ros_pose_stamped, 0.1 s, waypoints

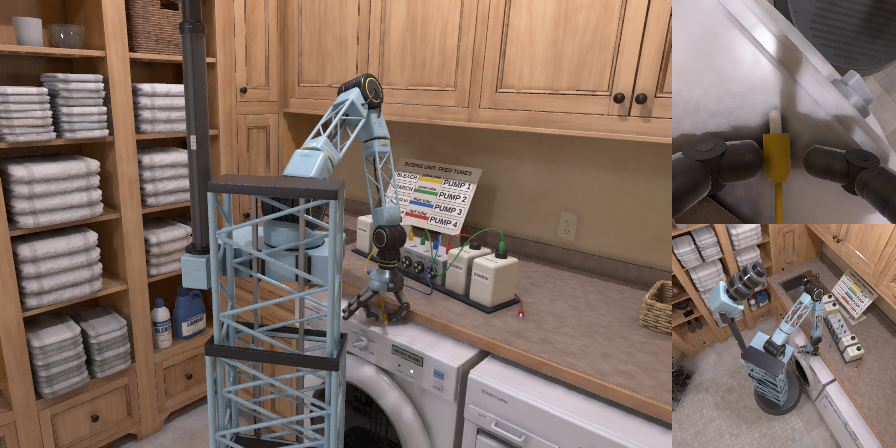R 335 -230 927, -10 1 -99, -16 99 3, 25, tips 0 -25 158, 30 125 157, 0 23 160, -30 125 156. Base. Camera -1172 -322 1669, 95 16 -27, 18 -98 2
pose: {position: {x: 0.3349, y: -0.2295, z: 0.9272}, orientation: {x: 0.083, y: -0.995, z: -0.011, w: 0.049}}
gripper: {position: 0.0251}
thumb: {thumb_x: 0.0000, thumb_y: -0.0254, thumb_z: 0.1579}
index: {index_x: 0.0303, index_y: 0.1248, index_z: 0.1565}
middle: {middle_x: 0.0000, middle_y: 0.0229, middle_z: 0.1601}
ring: {ring_x: -0.0303, ring_y: 0.1252, ring_z: 0.1565}
base: {forward: 0.0000, left: 0.0000, turn_left: 0.000}

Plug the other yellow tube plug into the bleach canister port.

pose: {position: {x: 0.3330, y: -0.2259, z: 0.9261}, orientation: {x: 0.126, y: -0.990, z: -0.010, w: 0.056}}
gripper: {position: 0.0200}
thumb: {thumb_x: 0.0000, thumb_y: -0.0234, thumb_z: 0.1579}
index: {index_x: 0.0303, index_y: 0.1248, index_z: 0.1575}
middle: {middle_x: 0.0000, middle_y: 0.0209, middle_z: 0.1601}
ring: {ring_x: -0.0303, ring_y: 0.1242, ring_z: 0.1565}
base: {forward: 0.0000, left: 0.0000, turn_left: 0.001}
